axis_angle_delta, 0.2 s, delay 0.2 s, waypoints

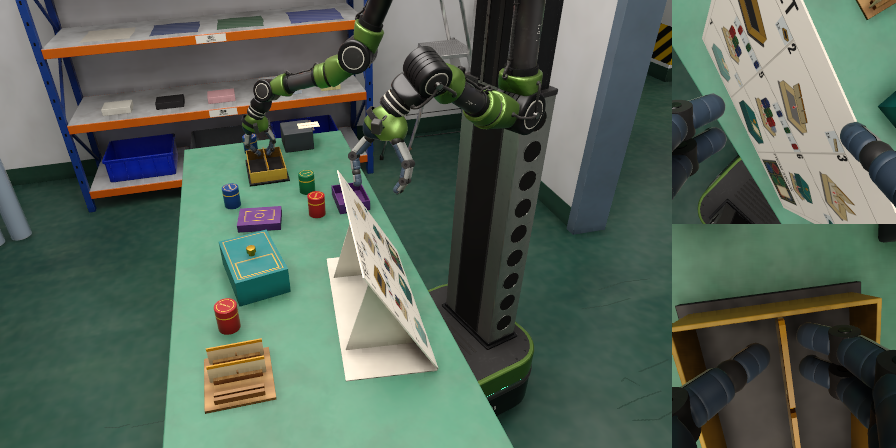R 434 -591 48, -17 -8 -98, -95 27 14, 17, tips 0 -17 145, 12 16 146, -12 16 146. L 468 274 335, 29 25 -93, 64 -77 -1, 72, tips 0 45 145, 12 -44 147, -12 -44 147. Base. Camera 962 1111 867, -36 -76 -54, -89 45 -5

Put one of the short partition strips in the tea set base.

right position: 0.0 0.0 1.5; gripper: 2.1; thumb: 0.0 -0.2 0.1; index: 0.0 0.2 0.0; middle: 0.0 0.3 0.0
left position: -0.1 0.0 0.0; rotation: -0.19 -0.98 -0.09 0.3; gripper: 7.2; thumb: 0.0 0.1 0.0; index: 0.0 0.0 0.0; middle: 0.0 0.0 0.0
base: 0.0 0.0 0.0
